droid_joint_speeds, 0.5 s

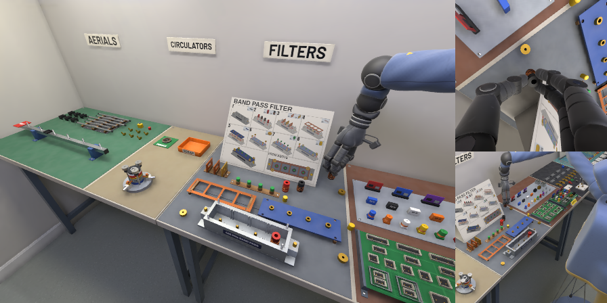R joints 115 29 -120 88 -70 33 9, 830 -170 89, -14 14 -98, -73 65 20, 11, tips 0 -16 177, 15 17 178, -15 17 178. Torso joints 596. Camera 141 24 577, 78 27 -57, 32 -95 0

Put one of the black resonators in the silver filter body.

[-0.03, 0.14, 0.32, 0.62, 0.06, -0.28, 1.20, 1.00, 0.000, 0.000, 0.000, 0.000, 0.000, 0.000, 0.000, 0.000, 0.000, -0.002]
